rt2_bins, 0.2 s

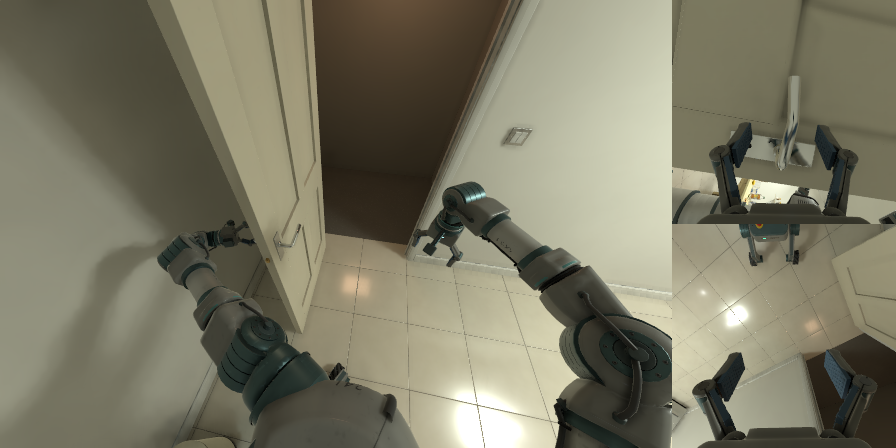R 517 80 1180, 0 0 -100, 0 100 0, 96. L 287 679 1015, 79 -61 -3, 12 10 99, 79. Base. Head 40 49. Camera 52 58 1738, 50 42 -75, 65 -76 0

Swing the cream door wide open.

0 128 128 128 128 128 128 0 100 143 127 128 128 149 1 128 128 128 128 128
